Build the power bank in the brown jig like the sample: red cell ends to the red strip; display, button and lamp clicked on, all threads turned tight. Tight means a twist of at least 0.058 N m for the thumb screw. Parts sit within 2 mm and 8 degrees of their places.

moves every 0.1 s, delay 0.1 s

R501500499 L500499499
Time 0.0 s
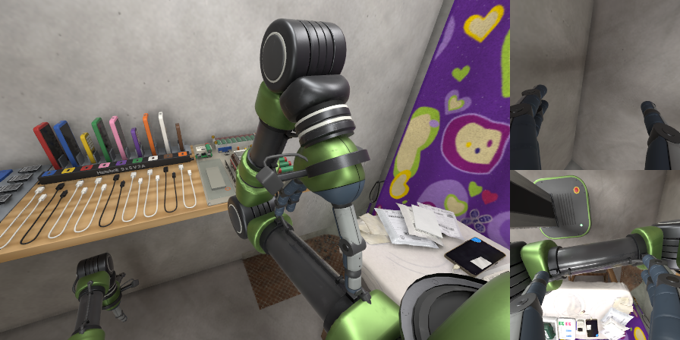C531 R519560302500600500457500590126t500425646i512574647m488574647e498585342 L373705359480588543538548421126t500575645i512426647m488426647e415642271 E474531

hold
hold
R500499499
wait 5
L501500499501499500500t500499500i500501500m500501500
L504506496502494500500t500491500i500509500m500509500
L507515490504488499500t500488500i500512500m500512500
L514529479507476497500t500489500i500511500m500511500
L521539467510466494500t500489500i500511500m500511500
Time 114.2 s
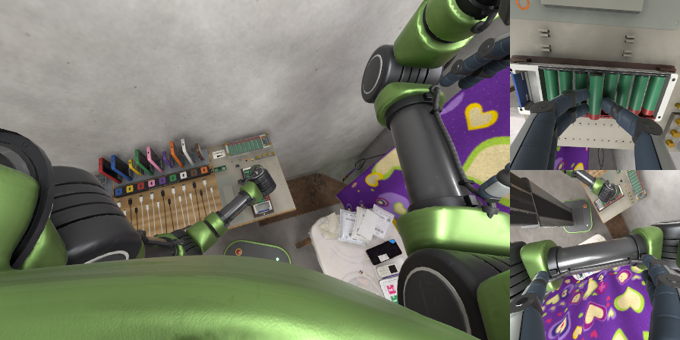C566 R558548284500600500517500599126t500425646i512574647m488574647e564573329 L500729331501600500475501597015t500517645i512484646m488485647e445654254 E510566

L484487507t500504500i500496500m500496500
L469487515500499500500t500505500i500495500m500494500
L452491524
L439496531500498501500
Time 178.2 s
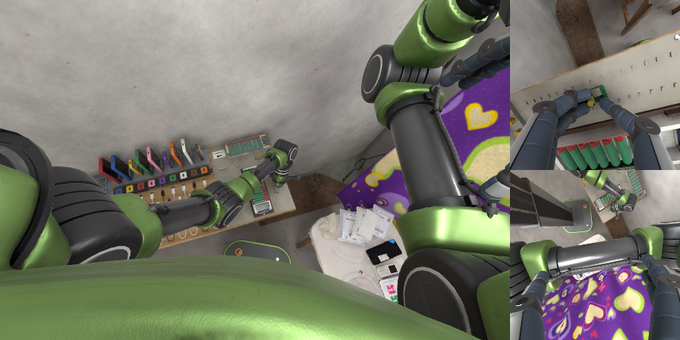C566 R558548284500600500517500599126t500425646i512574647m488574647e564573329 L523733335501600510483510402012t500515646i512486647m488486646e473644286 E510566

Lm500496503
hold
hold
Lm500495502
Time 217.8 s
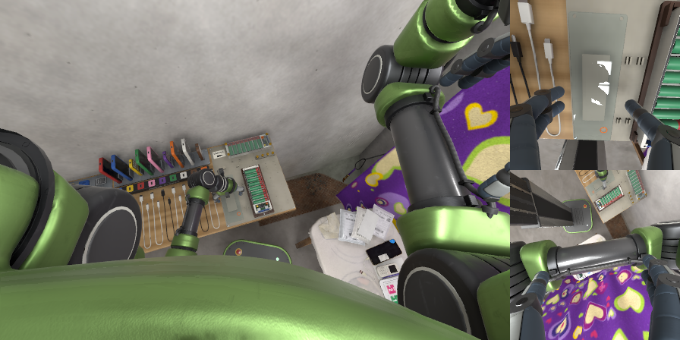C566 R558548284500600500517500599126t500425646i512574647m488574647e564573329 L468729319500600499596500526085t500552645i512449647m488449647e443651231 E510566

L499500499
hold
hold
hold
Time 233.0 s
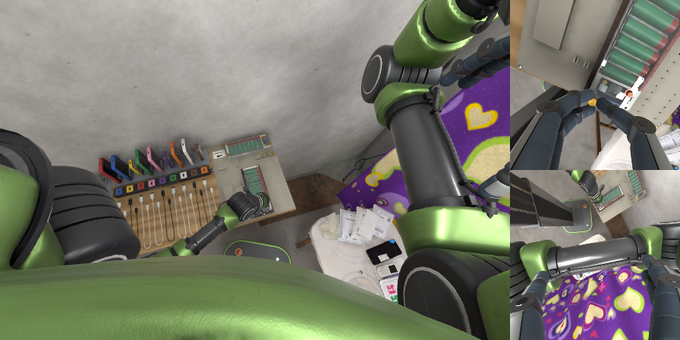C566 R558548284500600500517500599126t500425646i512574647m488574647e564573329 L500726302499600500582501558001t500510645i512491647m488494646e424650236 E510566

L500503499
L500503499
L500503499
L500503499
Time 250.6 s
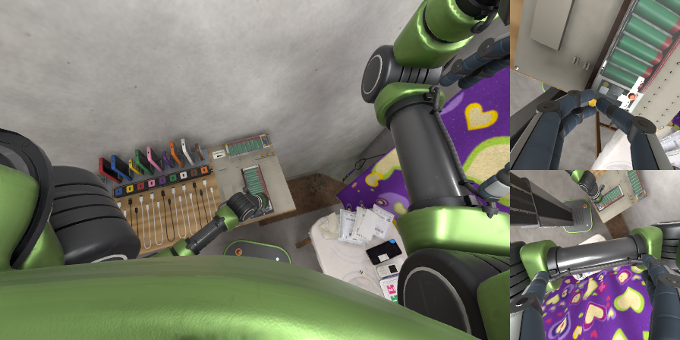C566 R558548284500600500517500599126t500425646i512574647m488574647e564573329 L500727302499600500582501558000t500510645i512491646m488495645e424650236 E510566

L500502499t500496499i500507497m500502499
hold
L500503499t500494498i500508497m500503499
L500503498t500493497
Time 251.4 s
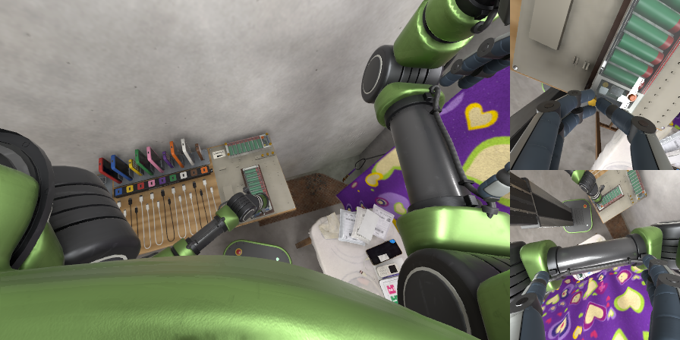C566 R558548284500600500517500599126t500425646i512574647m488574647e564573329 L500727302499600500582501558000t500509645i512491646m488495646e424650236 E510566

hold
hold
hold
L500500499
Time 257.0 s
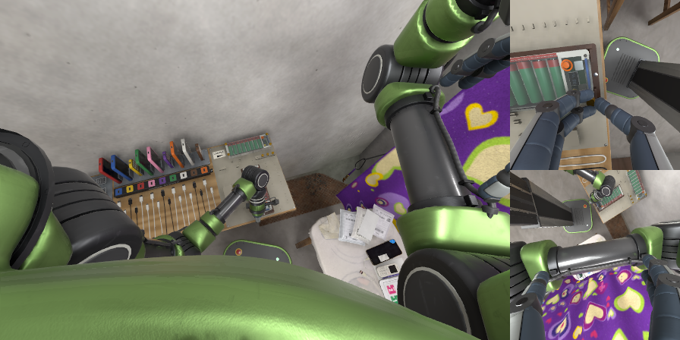C566 R558548284500600500517500599126t500425646i512574647m488574647e564573329 L500728300501600498508498400000t500508644i512489647m488495646e444654253 E510566

Lt500507501i500497500m500492501
Li500497500m500491501
Li500498500m500491501
L500497501502500500500i500498500m500492502
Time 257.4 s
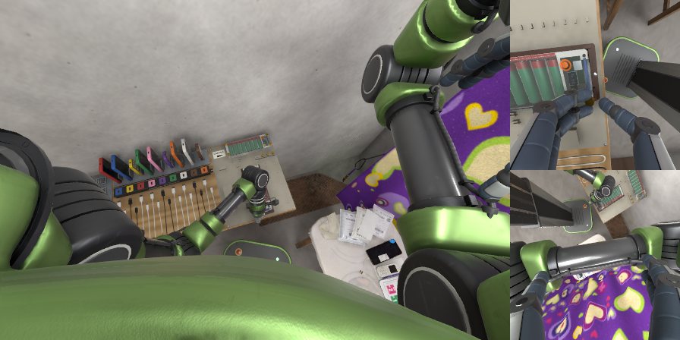C566 R558548284500600500517500599126t500425646i512574647m488574647e564573329 L500728300501600498508498400010t500515645i512487646m488489645e444654253 E510566

L500492501505499497500m500492502
L500487507505493498500
L501484518501481501500i500501500m500499500
L504486536498466503500i500501500m500503499
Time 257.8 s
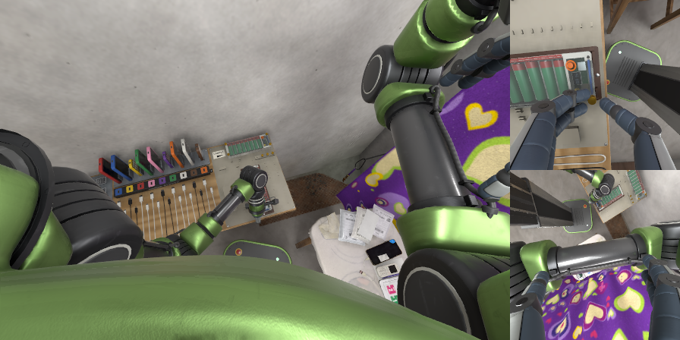C566 R558548284500600500517500599126t500425646i512574647m488574647e564573329 L500724302503600502515502401014t500515645i512485647m488482647e442654252 E510566

L506493555497449503500
L507500567498436502500m500503500
L507503574499430501500
L507504575500427500500
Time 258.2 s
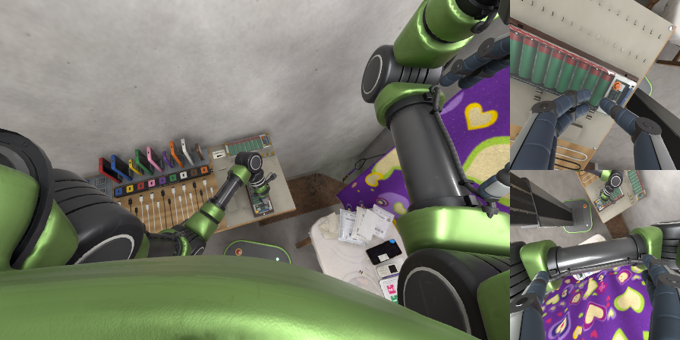C566 R558548284500600500517500599126t500425646i512574647m488574647e564573329 L502723323499600499573500432012t500515645i512486647m488485647e448654260 E510566

L507504575501427500500
L507504575501427500500
L507504575501427500500
L507504574502428500500
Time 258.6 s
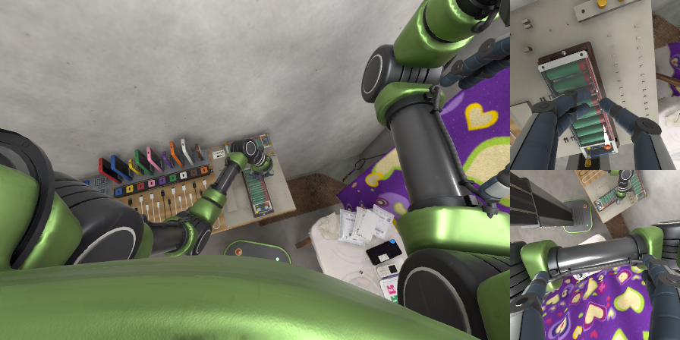C566 R558548283500600500517500599126t500425646i512574647m488574647e564573329 L505725352499600497598501521012t500515645i512486647m488486647e452652271 E510566

L508504572502431501500
L508504564503439500500
L507505549503454500500
L505505531503470500500
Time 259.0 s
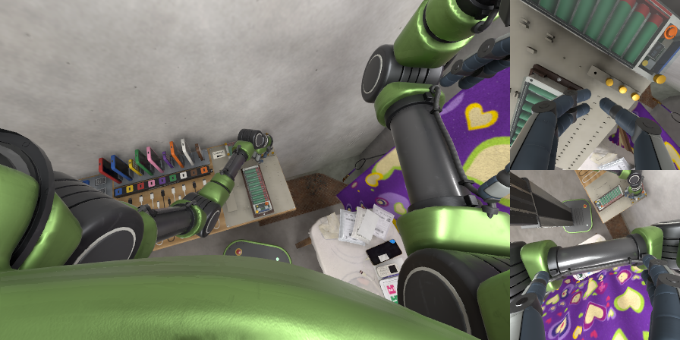C566 R558548283500600500517500599126t500425646i512574647m488574647e564573328 L506727371500600498567501574012t500515645i512486647m488486647e458649283 E510566

L503503514502485500500
L501501504
hold
hold
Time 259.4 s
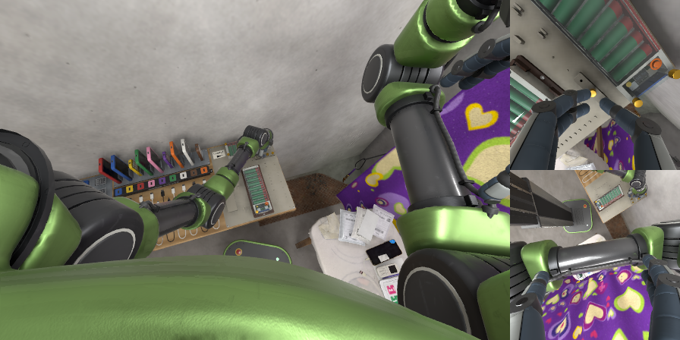C566 R558548283500600500517500599126t500425646i512574647m488574647e564573328 L507728375501600499556500583012t500515645i512486647m488486647e460647286 E510566

hold
hold
hold
L499499499
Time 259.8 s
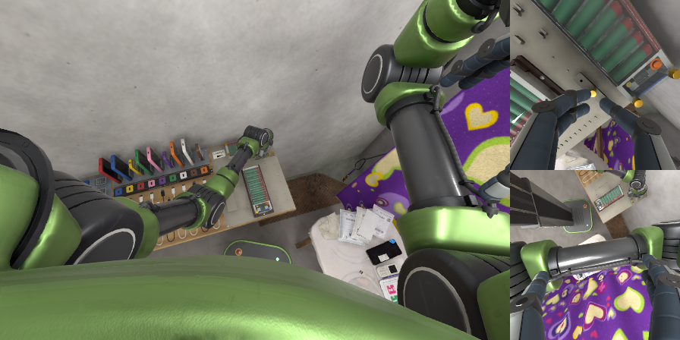C566 R558548283500600500517500599126t500425646i512574647m488574647e564573328 L507728375500600499556500583012t500515645i512486647m488486647e460647286 E510566

L499500499
L498504499
L498508499500499501500
L498512499
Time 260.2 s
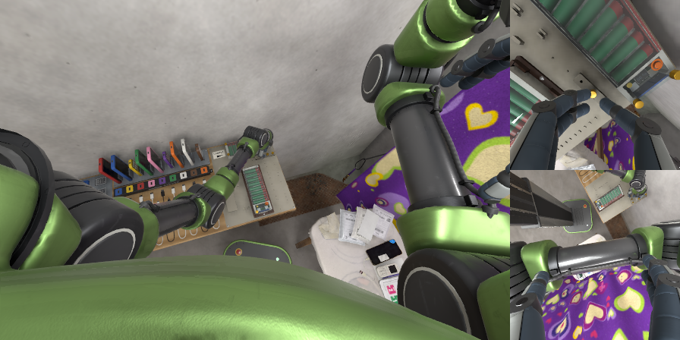C566 R558548283500600500517500599126t500425646i512574647m488574647e564573328 L507729375500600499556500583012t500515645i512486647m488486647e461647286 E510566

L498514499
L499512499
L499508499
L500504499
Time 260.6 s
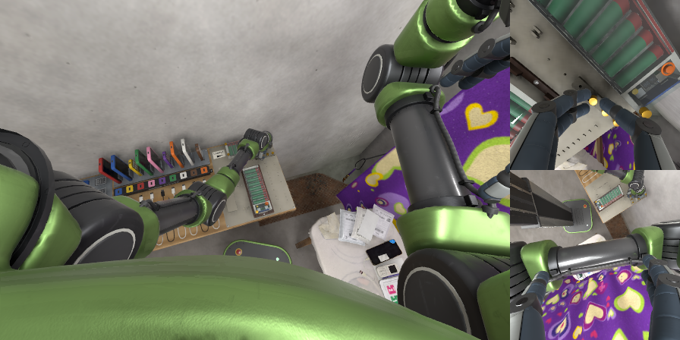C566 R558548283500600500517500599126t500425646i512574647m488574647e564573328 L507734375499600499556501583012t500515645i512486647m488486647e461646288 E510566

L500501499501500500500
hold
Lt500501501
hold
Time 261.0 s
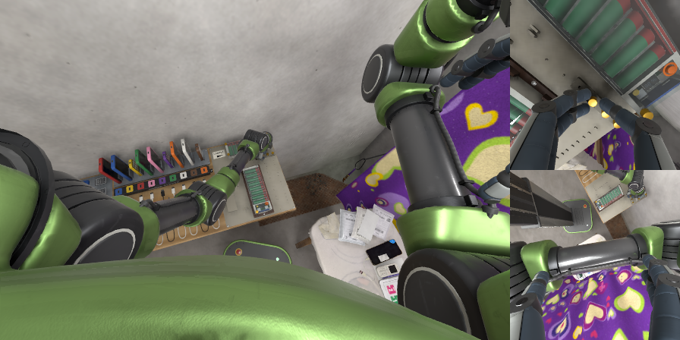C566 R558548283500600500517500599126t500425646i512574647m488574647e564573329 L507734375499600500556500583012t500515645i512486647m488486647e461646288 E510566

hold
Lt500496500i500505500m500506500
Lt500495500
Lt500495500i500505500m500506500
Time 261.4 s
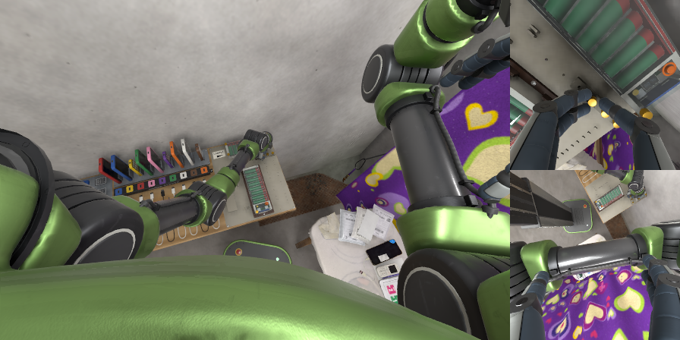C566 R558548283500600500517500599126t500425646i512574647m488574647e564573328 L507734375500600500556500583006t500512646i512489647m488489647e461646288 E510566

L499501498t500495500i500505500m500501499
Lt500498499i500502499m500504498
Lt500495497i500504498m500506497
Lt500492496i500506497m500507497
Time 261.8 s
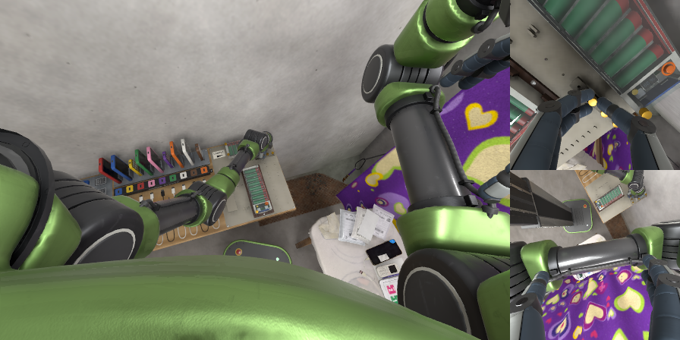C566 R558548283500600500517500599126t500425646i512574647m488574647e564573329 L507734375500600500556500583003t500511645i512491647m488491646e461646288 E510566

hold
Lm500506498
hold
L499499499
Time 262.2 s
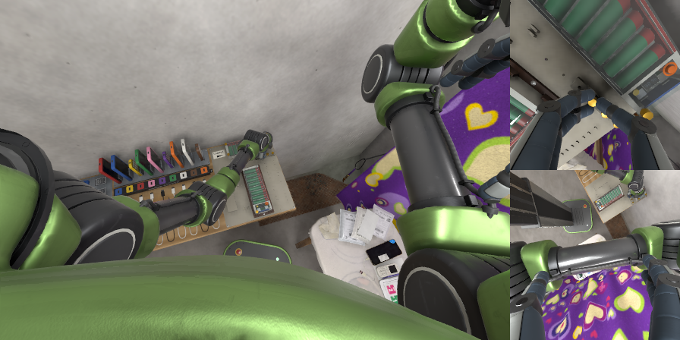C566 R558548283500600500517500599126t500425646i512574647m488574647e564573328 L507734375499600500556500583001t500510645i512491646m488492646e461646288 E510566

L499495499
L499491497t500494497i500504498m500504498
L500485492500501500500t500496499m500503499
L502482480500504500500
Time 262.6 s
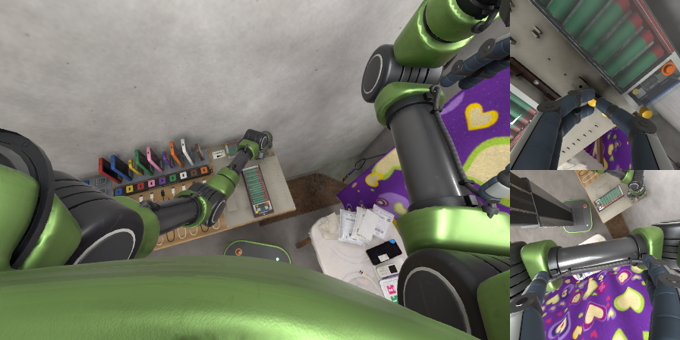C566 R558548283500600500517500599126t500425646i512574647m488574647e564573328 L507732374499600500556500583001t500510645i512491646m488492646e461647286 E510566

L504484461500508500500i500504499
L506487443500511500500t500495498
L507490430500513500500i500504498m500505498
L508492425500514500500t500494497i500505498
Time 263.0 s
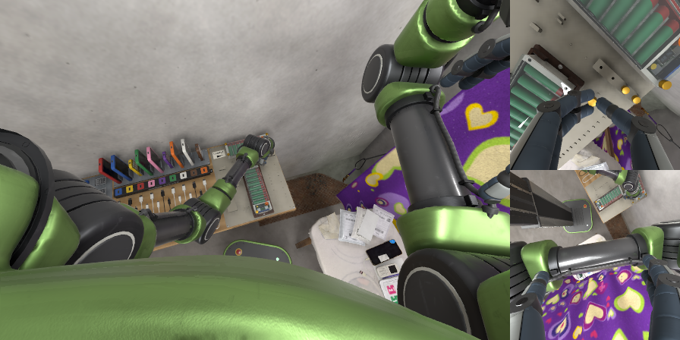C566 R558548283500600500517500599126t500425646i512574647m488574647e564573328 L509727358499600500565500576001t500510645i512491646m488492646e455652271 E510566

L508492423500515500500t500493497i500506498m500506498
L508493423499515500500
L508493423499515500500
L508493424499515499500i500506497
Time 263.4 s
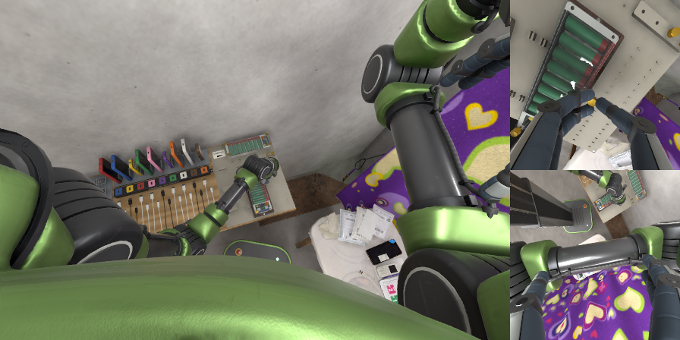C566 R558548284500600500517500599126t500425646i512574647m488574647e564573329 L512725332499600501577500564000t500509645i512491647m488492646e445654255 E510566

L507494426499515499500
L506496434499513500500
L505500451499510500500
L503502470
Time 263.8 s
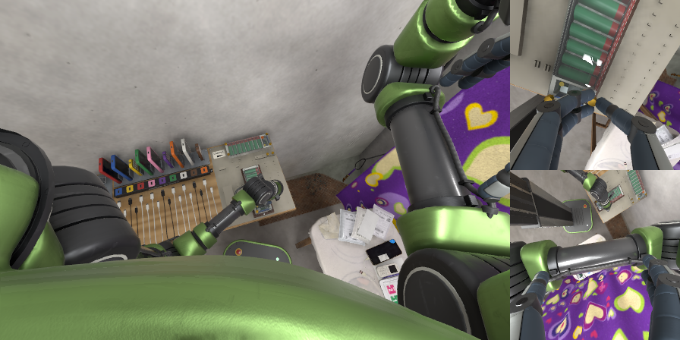C566 R558548284500600500517500599126t500425646i512574647m488574647e564573329 L514723310499600501586500551000t500509645i512491646m488492646e434653246 E510566

L502502485t500495498i500505498m500505498
Lt500496498i500504498m500504498
hold
hold
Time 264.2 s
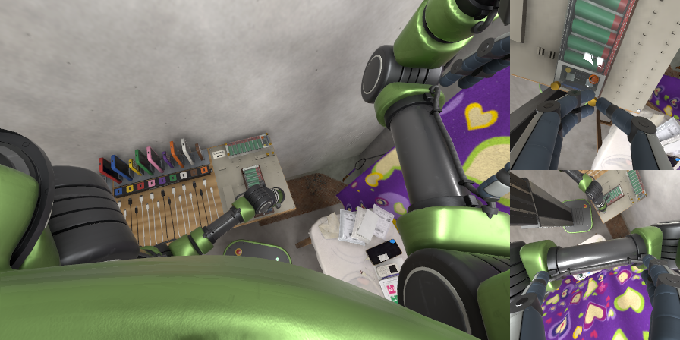C566 R558548284500600500517500599126t500425646i512574647m488574647e564573329 L514724306499600500587501549001t500510645i512491646m488492646e433653245 E510566

Li500504499
hold
L499499499500501500500
hold
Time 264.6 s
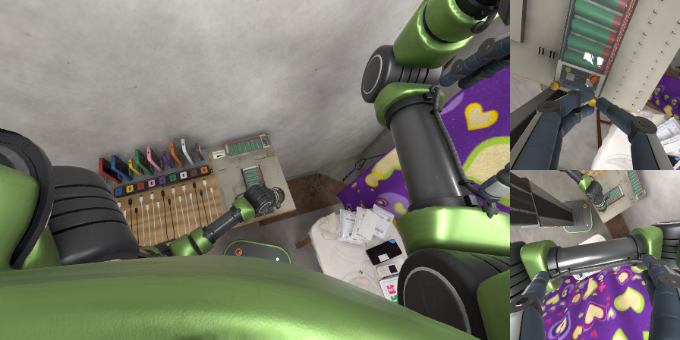C566 R558548284500600500517500599126t500425646i512574647m488574647e564573329 L514724306499600500587501549001t500510644i512491646m488492646e433653245 E510566

L500501500
L501503499
L501505499
L501505498
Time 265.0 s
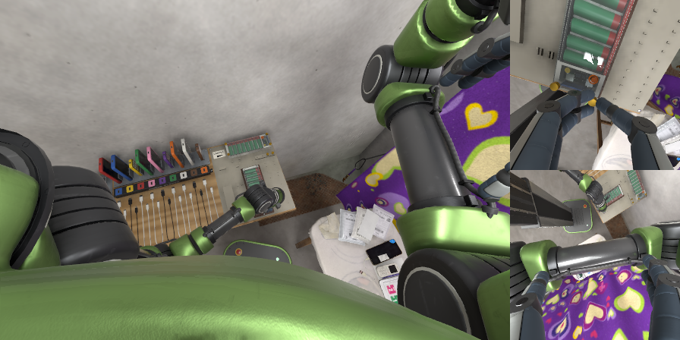C566 R558548284500600500517500599126t500425646i512574647m488574647e564573329 L515725306499600500587501549001t500510644i512491646m488492646e433653245 E510566

L500505499
L500504499
L500504499
L500503499
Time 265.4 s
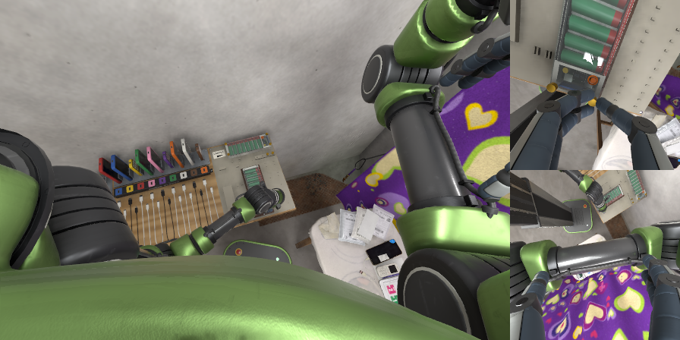C566 R558548284500600500517500599126t500425646i512574647m488574647e564573329 L515726306499600500587501549001t500510644i512491646m488492646e433653246 E510566

L500503499
L500503499
L500503499
L500503499
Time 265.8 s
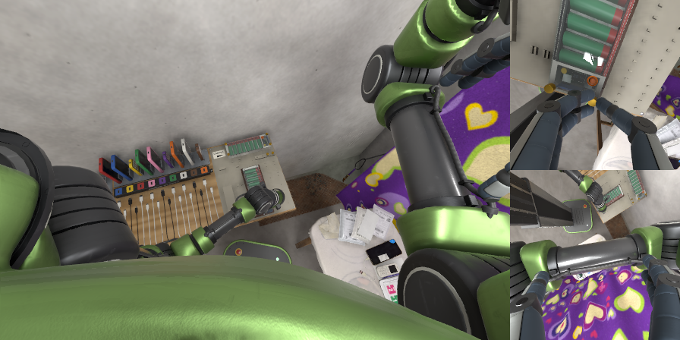C566 R558548284500600500517500599126t500425646i512574647m488574647e564573329 L515728306499600500587501549001t500510645i512491646m488492646e433653246 E510566

hold
hold
Lt500495498
Lt500494498i500505498m500505498
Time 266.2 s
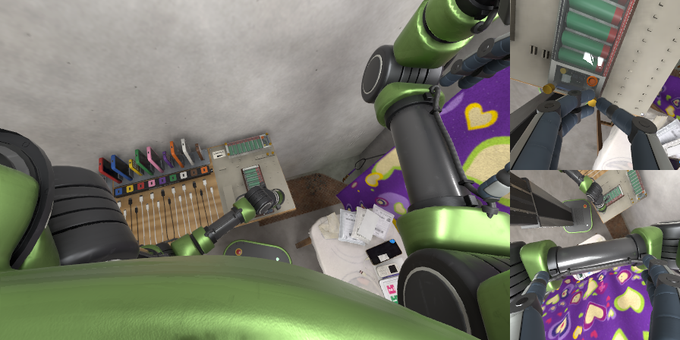C566 R558548284500600500517500599126t500425646i512574647m488574647e564573329 L515728306499600500587501549001t500510644i512491646m488492646e434653246 E510566

Lt500493497i500506498m500506498
hold
hold
L500500499501504499500
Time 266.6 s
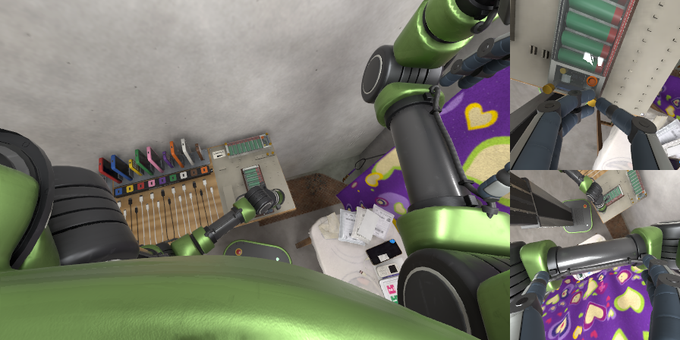C566 R558548284500600500517500599126t500425646i512574647m488574647e564573329 L515728306499600500587501549000t500509644i512492646m488493646e434653246 E510566

L502500499501510498500
L502500499501518498500
L502500499500526498500
L502500498500536499500
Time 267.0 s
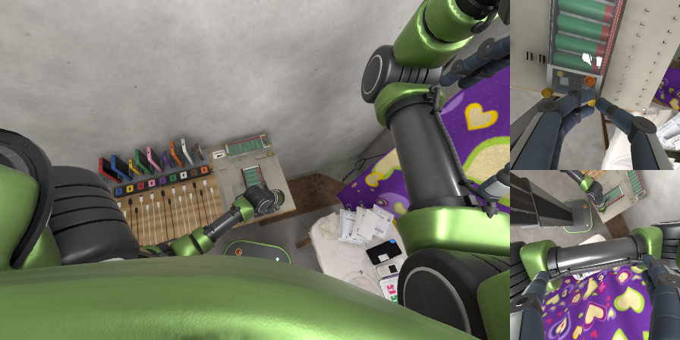C566 R558548284500600500517500599126t500425646i512574647m488574647e564573329 L516728306501600500596499528000t500509644i512491646m488493646e434653246 E510566

L502499497500545499500
L502499497500553499500
L501500496500557499500
L500500496500559499500
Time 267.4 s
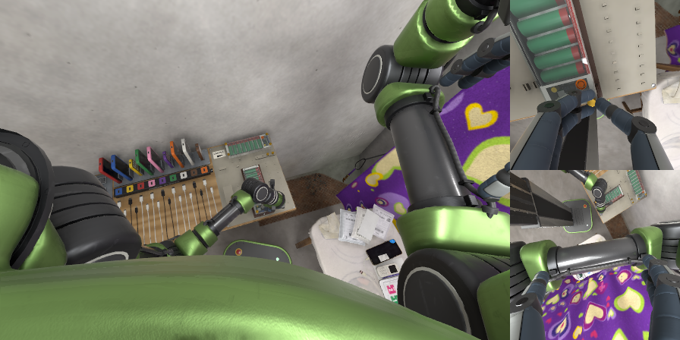C566 R558548284500600500517500599126t500425646i512574647m488574647e564573329 L516728306501600500597499477000t500509644i512491646m488493646e439654249 E510566

L499500496499559500500
L499500497499560500500
L498500497499560501500
L498500497500557501500
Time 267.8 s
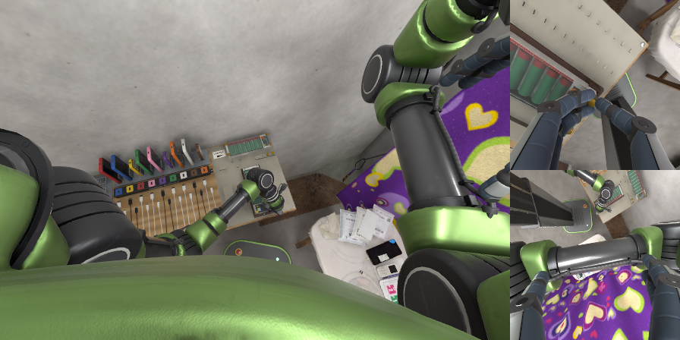C566 R558548284500600500517500599126t500425646i512574647m488574647e564573329 L515728305501600500560499420000t500509644i512491646m488493646e447654257 E510566

L498500498500553501500
L498500498500545500500
L498501499500537500500
L499501499500525501500
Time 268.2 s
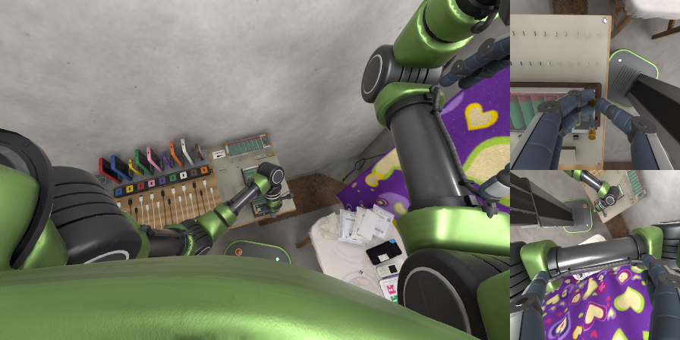C566 R558548284500600500517500599126t500425646i512574647m488574647e564573329 L514728305501600500505500400000t500509644i512491646m488493646e453653262 E510566

hold
hold
hold
hold
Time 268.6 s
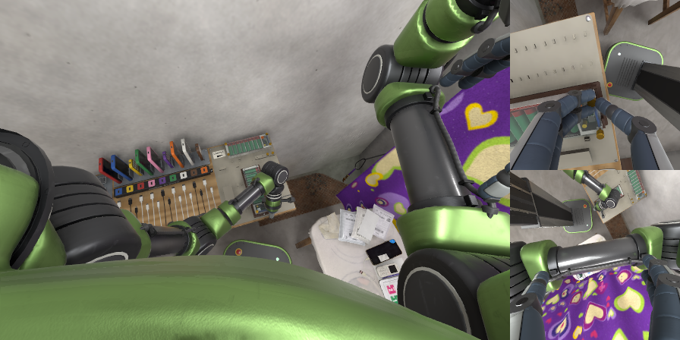C566 R558548284500600500517500599126t500425646i512574647m488574647e564573329 L514728305500600500498500400000t500509644i512491646m488493646e454653264 E510566

hold
hold
hold
L500499499
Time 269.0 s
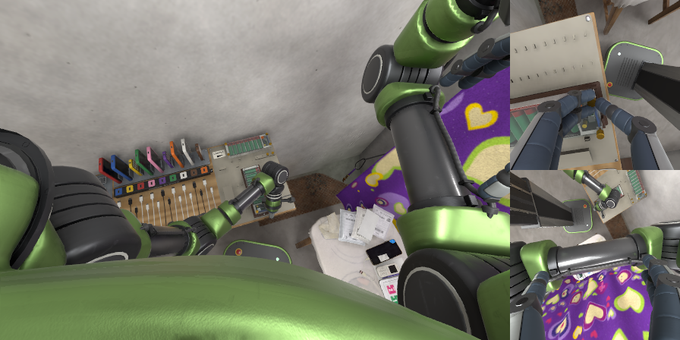C566 R558548284500600500517500599126t500425646i512574647m488574647e564573329 L514728305500600500498500400000t500509644i512491646m488493646e454653264 E510566

hold
hold
L500500499
hold
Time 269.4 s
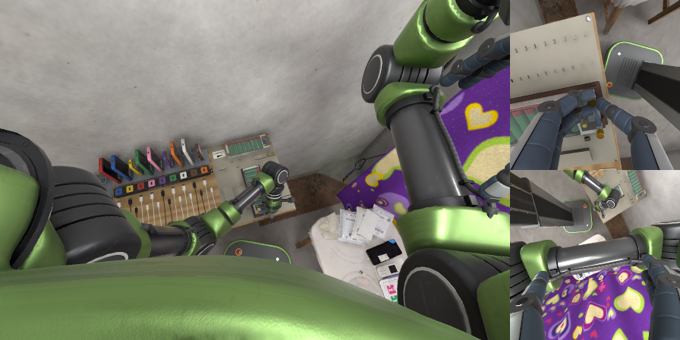C566 R558548284500600500517500599126t500425646i512574647m488574647e564573329 L514728305500600500498500400000t500509644i512491646m488493646e454653263 E510566

hold
hold
hold
Lm500505498
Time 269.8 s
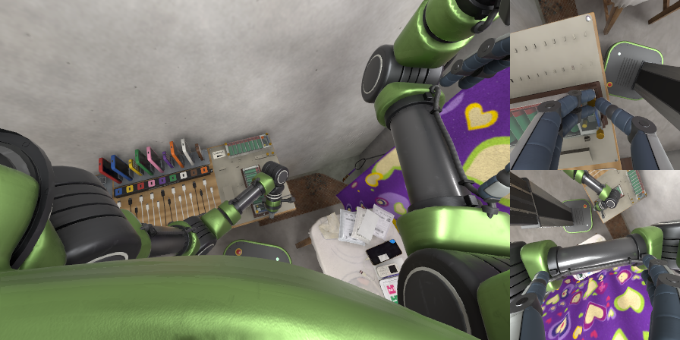C566 R558548284500600500517500599126t500425646i512574647m488574647e564573329 L514728305500600500498500400000t500509644i512491646m488493646e454653264 E510566

Lt500496498i500503498m500503498
Lt500502500i500499499m500498499
Lt500506501i500495500m500494500
L500499499i500495501m500494501
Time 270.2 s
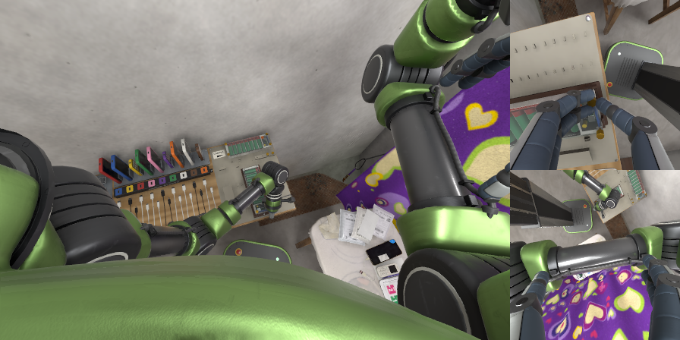C566 R558548284500600500517500599126t500425646i512574647m488574647e564573329 L514728305500600500498500400006t500512645i512489646m488490645e454653264 E510566

Lt500504501i500495501m500494501
Li500496501m500495502
L499495499502500497500i500499500m500497501
L498490500503499495500m500500501
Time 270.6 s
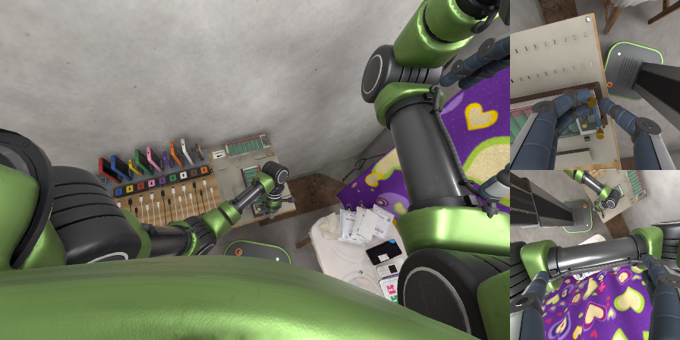C566 R558548284500600500517500599126t500425646i512574647m488574647e564573329 L514728305500600500498500400013t500515645i512485647m488485647e454653263 E510566

L498485506503492496500i500501500m500501500
L499483517501481498500
L499488533500465500500m500501499
L499495548499450500500
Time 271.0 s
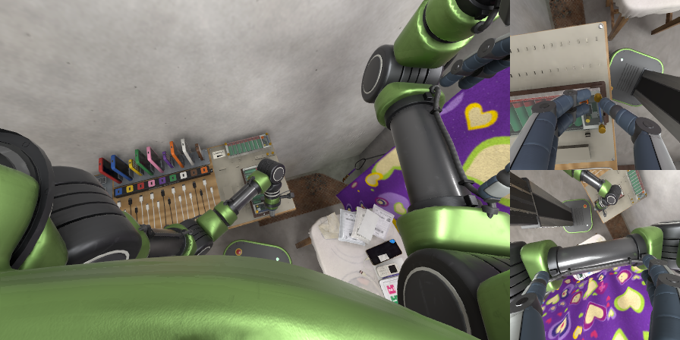C566 R558548284500600500517500599126t500425646i512574647m488574647e564573329 L514723312503600503524502403012t500515645i512486647m488486647e452654263 E510566

L499501558499440498500
L499503563501436496500
L498503563502434495500
L498503563502433494500
